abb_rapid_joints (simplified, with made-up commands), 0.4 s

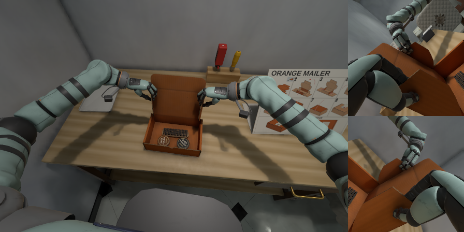R joints 48 39 -41 93 112 -58 -33, 499 -32 192, 9 41 -91, 13 90 42, 1, tips 12 26 104, 15 39 104, 4 40 103. L joints 42 54 -35 89 136 -67 -50, 501 165 191, 9 -41 -91, -12 90 -42, 1, tips 12 -26 104, 17 -39 103, 4 -40 102. Torso joints 273. Base. Head 9 50. Camera 119 12 639, 56 10 -82, 15 -99 -1
T_ROB_R: MoveAbsJ [47.7,39.5,-40.5,92.6,112.4,-57.9,-32.7], v10, fine, tool0;
T_ROB_R: g_MoveTo 0.8;
T_ROB_R: Set_thumb [11.9,26.4,104.2];
T_ROB_R: Set_index [14.7,39.2,104.0];
T_ROB_R: Set_middle [3.6,40.4,102.6];
T_ROB_L: MoveAbsJ [41.6,54.4,-35.3,89.4,135.8,-66.6,-49.8], v10, fine, tool0;
T_ROB_L: g_MoveTo 0.8;
T_ROB_L: Set_thumb [12.2,-26.1,103.7];
T_ROB_L: Set_index [16.6,-39.2,103.2];
T_ROB_L: Set_middle [3.5,-39.6,102.5];
Set_torso [272.5];
Set_base [0.0,0.0,0.0];
Set_head [8.7,49.7];

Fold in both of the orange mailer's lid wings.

T_ROB_R: MoveAbsJ [40.6,39.1,-37.4,99.8,105.2,-51.6,-41.4], v80, fine, tool0;
T_ROB_R: g_MoveTo 0.2;
T_ROB_R: Set_thumb [13.0,45.8,97.4];
T_ROB_R: Set_index [16.6,29.6,99.4];
T_ROB_R: Set_middle [3.7,39.9,102.4];
T_ROB_L: MoveAbsJ [32.5,54.4,-29.2,97.8,129.9,-58.4,-59.3], v100, fine, tool0;
T_ROB_L: g_MoveTo 0.0;
T_ROB_L: Set_thumb [13.7,-42.4,98.3];
T_ROB_L: Set_index [16.4,-31.8,99.5];
T_ROB_L: Set_middle [3.9,-39.8,102.0];
Set_base [0.1,0.1,0.0];
Set_head [8.9,49.6];
